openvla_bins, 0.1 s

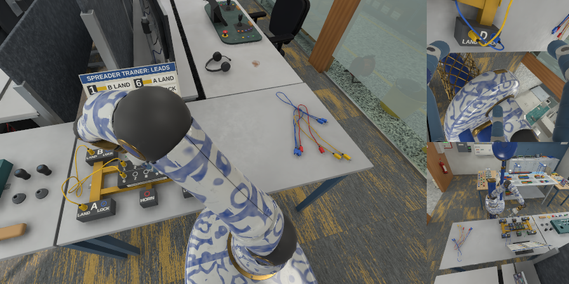R -149 69 651, 62 41 67, 78 -40 -48, 133, tips 0 -74 147, 65 37 147, -65 37 147. Base. Camera 1583, 0 -58 -81

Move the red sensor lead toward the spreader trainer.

137 117 138 128 123 132 208 128 130 127 126 127 127 130 126 127 128 128 128
